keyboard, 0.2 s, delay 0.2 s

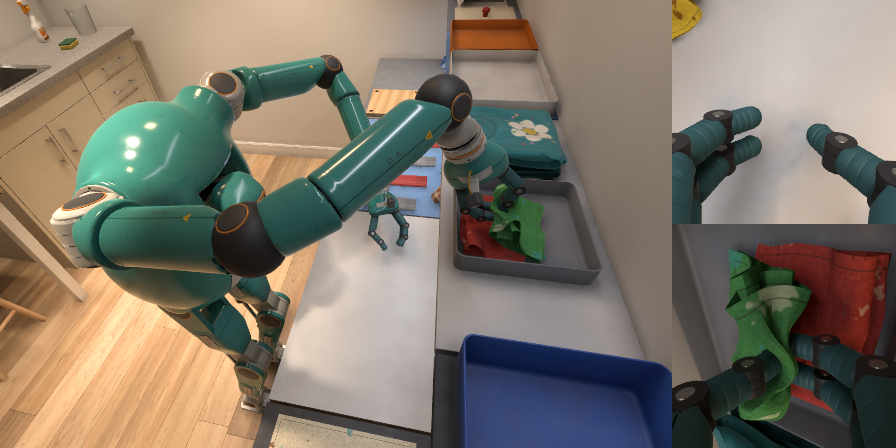R 238 448 458, 50 86 3, -85 49 19, 0, tips 0 -9 143, 12 7 144, -12 9 145. L 103 824 723, 19 73 -66, -96 0 -27, 31, tips 0 25 146, 12 -23 146, -12 -23 147. Base. Camera 877, -5 71 70, 100 7 0

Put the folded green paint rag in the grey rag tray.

R> z42 thumb 0 -1 0 index 0 2 0 middle 0 1 0 L> x1
